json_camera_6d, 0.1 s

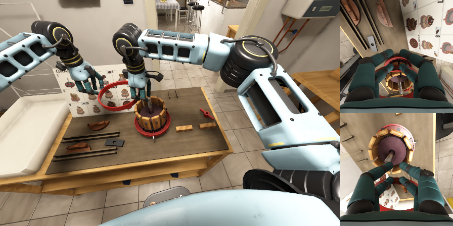R -115 -74 492, -2 55 83, -17 82 -55, 12, tips 19 -14 131, 19 14 131, -19 14 131, -19 -14 131. L -334 -104 514, 3 56 82, 16 -82 55, 12, tips 19 14 131, 19 -14 131, -19 -14 131, -19 14 131. Base. Camera 1462, 0 -62 -79
{"right": {"position": [-0.115, -0.074, 0.492], "rotation": [0.985, 0.155, -0.076, -0.171, 0.819, -0.547], "gripper": 0.012, "thumb": [0.019, -0.014, 0.131], "index": [0.019, 0.014, 0.131], "middle": [-0.019, 0.014, 0.131], "ring": [-0.019, -0.014, 0.131]}, "left": {"position": [-0.334, -0.104, 0.514], "rotation": [-0.986, -0.116, 0.118, 0.163, -0.817, 0.553], "gripper": 0.012, "thumb": [0.019, 0.014, 0.131], "index": [0.019, -0.014, 0.131], "middle": [-0.019, -0.014, 0.131], "ring": [-0.019, 0.014, 0.131]}, "base": [0.000, 0.000, 0.000]}

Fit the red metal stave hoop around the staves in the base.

{"right": {"position": [-0.050, -0.067, 0.506], "rotation": [0.985, 0.157, -0.073, -0.171, 0.816, -0.552], "gripper": 0.011, "thumb": [0.019, -0.014, 0.132], "index": [0.019, 0.014, 0.131], "middle": [-0.019, 0.014, 0.131], "ring": [-0.019, -0.014, 0.131]}, "left": {"position": [-0.259, -0.097, 0.528], "rotation": [-0.985, -0.115, 0.132, 0.169, -0.817, 0.551], "gripper": 0.012, "thumb": [0.019, 0.014, 0.131], "index": [0.019, -0.014, 0.131], "middle": [-0.019, -0.013, 0.131], "ring": [-0.019, 0.014, 0.132]}, "base": [0.000, 0.000, 0.000]}
